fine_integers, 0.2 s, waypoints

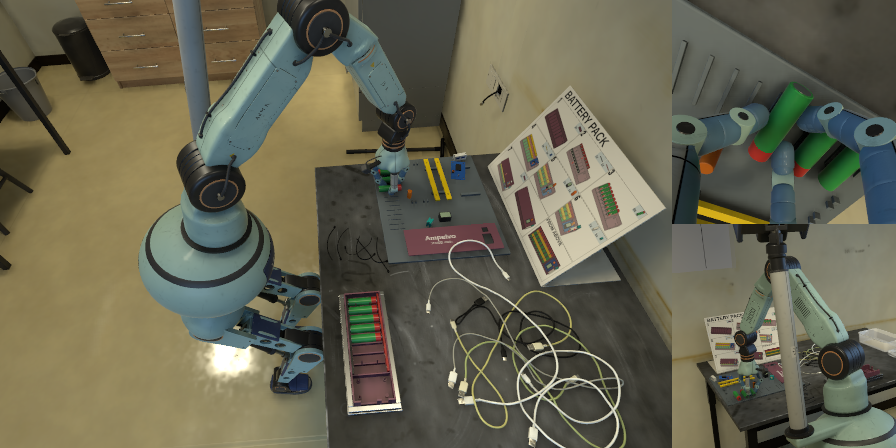R 384 180 22, 0 0 -100, -1 100 0, 24, tips 0 -21 146, 16 10 145, -18 9 146. Base. Camera 213 -659 880, 1 64 -77, 100 -6 -5
38369,17989,2232,165,-31406,-23,2393,0,-2090,14594,1551,991,14541,-1830,942,14559,0,0,0

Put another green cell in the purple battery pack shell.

38287,18047,2532,192,-31380,15,893,0,-1609,14405,1330,691,14379,-1395,759,14420,0,16,0
